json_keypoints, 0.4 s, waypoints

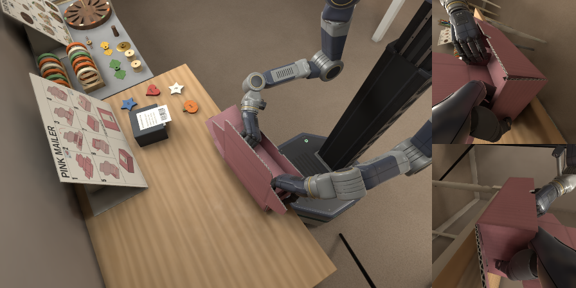R 491 -92 35, 82 13 -56, -10 99 8, 0, tips 16 41 125, 24 53 125, 4 52 126, -11 53 122, -27 59 108. L 479 122 35, 54 15 -83, -12 99 10, 17, tips 15 -40 122, 21 -72 125, 4 -70 124, -12 -69 121, -28 -71 109. Base. Camera 728 247 832, -21 -44 -87, -87 50 -5
{"right": {"points": [392.7, -106.8, 101.3, 492.2, -101.6, 33.8, 490.3, -81.8, 35.3], "thumb": [16.4, 40.9, 124.7], "index": [23.5, 53.3, 125.0], "middle": [3.8, 52.4, 125.6], "ring": [-11.4, 52.8, 121.7], "little": [-27.3, 59.2, 108.5]}, "left": {"points": [414.6, 104.1, 134.8, 477.0, 139.8, 37.0, 481.3, 103.6, 33.4], "thumb": [15.2, -39.7, 122.3], "index": [20.6, -72.4, 124.9], "middle": [3.9, -70.4, 124.4], "ring": [-12.5, -69.4, 121.2], "little": [-27.7, -71.3, 109.0]}, "base": [0.0, 0.0, 0.000]}

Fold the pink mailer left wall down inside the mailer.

{"right": {"points": [393.1, -107.3, 95.5, 493.4, -101.4, 29.2, 491.3, -81.2, 30.8], "thumb": [20.7, 71.7, 109.8], "index": [19.2, 33.4, 115.0], "middle": [5.0, 41.0, 119.4], "ring": [-12.0, 48.8, 119.9], "little": [-27.3, 59.4, 108.5]}, "left": {"points": [415.8, 98.3, 133.9, 477.0, 137.4, 36.6, 482.0, 100.4, 32.1], "thumb": [15.2, -38.7, 122.4], "index": [20.6, -73.1, 124.9], "middle": [3.8, -71.2, 124.3], "ring": [-12.5, -69.3, 121.3], "little": [-27.8, -71.1, 109.0]}, "base": [-0.1, 0.0, 0.000]}
